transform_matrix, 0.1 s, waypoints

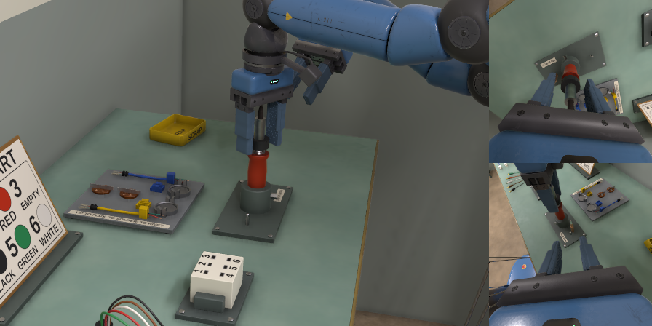R 384 -369 165, 59 49 -64, 65 -76 1, 36. L 492 -236 129, 0 0 -100, 88 48 0, 56. Base. Camera 816 876 593, -24 -88 -40, -97 24 5
right matrix: 0.486 0.647 0.588 0.384 0.420 -0.763 0.492 -0.369 0.767 0.008 -0.642 0.165; gripper: 0.036
left matrix: -0.484 0.875 0.000 0.492 0.875 0.484 0.004 -0.236 0.003 0.002 -1.000 0.129; gripper: 0.056
base: 0.000 0.000 0.000

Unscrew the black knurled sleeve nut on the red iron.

left matrix: -0.575 0.818 -0.001 0.492 0.818 0.575 0.004 -0.236 0.004 0.002 -1.000 0.130; gripper: 0.016
